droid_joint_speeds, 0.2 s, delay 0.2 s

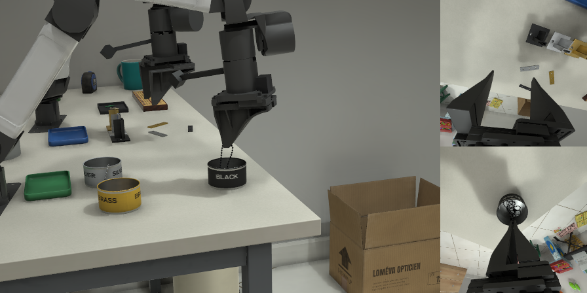R joints 0 37 65 73 90 27, 475 -282 81, 10 -1 -99, 45 89 4, 3. L joints 37 27 75 77 92 51, 339 55 104, 4 1 -100, -24 97 0, 75. Camera 371 -1332 363, 9 96 -27, 99 -10 -3

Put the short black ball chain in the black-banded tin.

[0.00, 0.08, 0.02, -0.03, -0.01, 0.01, 0.98, 0.00, 0.00, 0.00, 0.00, 0.00, 0.00, 0.00]
